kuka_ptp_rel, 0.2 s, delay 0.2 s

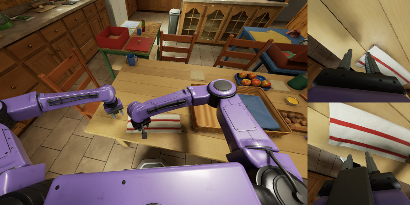R joints 87 11 76 108 -72 -95 103, 356 46 89, 6 -2 -100, 41 -91 5, 40. L joints 103 50 58 110 -63 -80 -76, 449 207 85, -6 0 -100, 41 -91 -2, 40. Torso joints 740. Base. Camera 122 -5 685, 57 -4 -82, -6 -100 0

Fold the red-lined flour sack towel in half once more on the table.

R: PTP_REL {A1 -0.17, A2 -6.94, A3 -1.05, A4 -7.80, A5 1.56, A6 0.21, A7 6.73}
L: PTP_REL {A1 -2.42, A2 -2.61, A3 1.89, A4 -2.88, A5 0.03, A6 0.79, A7 -7.95}
SET_torso({t1 -2.2})
